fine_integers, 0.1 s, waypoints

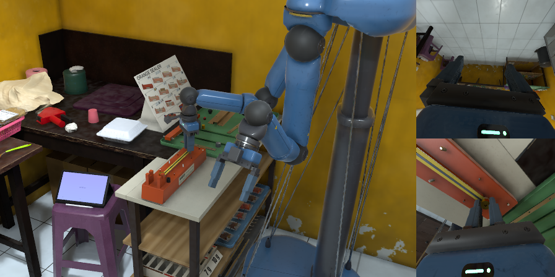R 503 -8 91, 0 1 -100, 63 -77 0, 19. L 227 544 278, 23 51 -82, -91 41 0, 94. Base. Camera 44 1523 932, 21 -87 -45, -97 -25 2
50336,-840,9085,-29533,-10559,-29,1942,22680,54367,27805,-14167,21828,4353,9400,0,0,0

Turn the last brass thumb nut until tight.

50329,-825,9025,-29521,-10592,-26,2842,22724,54415,27788,-14096,21972,4408,9400,-19,-81,1
